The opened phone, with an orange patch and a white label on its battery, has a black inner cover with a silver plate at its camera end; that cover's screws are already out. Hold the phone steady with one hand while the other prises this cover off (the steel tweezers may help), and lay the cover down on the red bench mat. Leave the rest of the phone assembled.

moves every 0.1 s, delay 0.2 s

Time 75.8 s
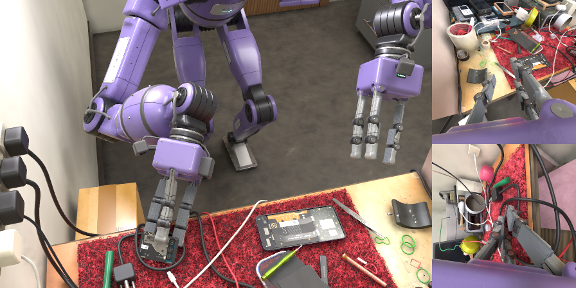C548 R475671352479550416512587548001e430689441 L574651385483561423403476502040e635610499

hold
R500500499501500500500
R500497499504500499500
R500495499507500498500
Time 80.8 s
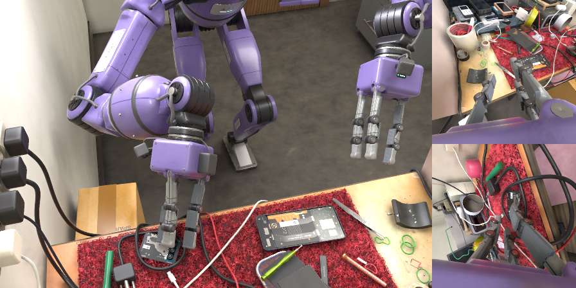C548 R480667349488560421542575551014e426675435 L574651385483561423403476502040e635610499

R500502497
R500501497
R499501498
hold
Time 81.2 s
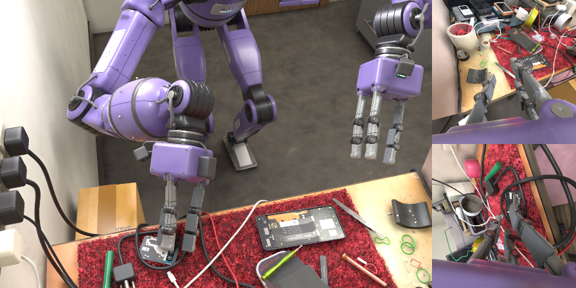C548 R480669348488560421542575551014e426675435 L574651385483561423403476502040e635610499

hold
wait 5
R500497500
R500493501499500500500
R502485506497500500500
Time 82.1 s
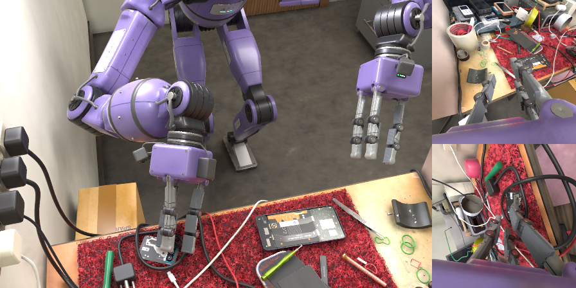C548 R480669347488560421542575551014e426675435 L574651385483561423403476502040e635610499

R504478513494500500500
R505473521491500501500
R506473526490500502500
R506478524491500502500
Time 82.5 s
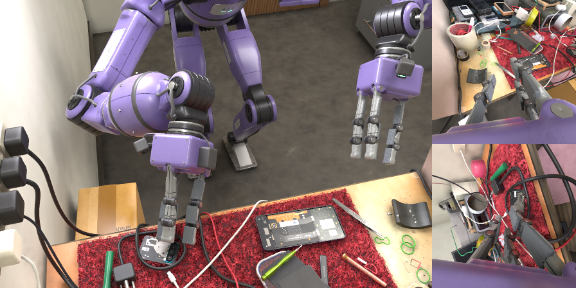C548 R480663350488557418542577548014e425674435 L574651385483561423403476502040e635610499

R505486518493500501500
R503494509496500501500
hold
R500500500
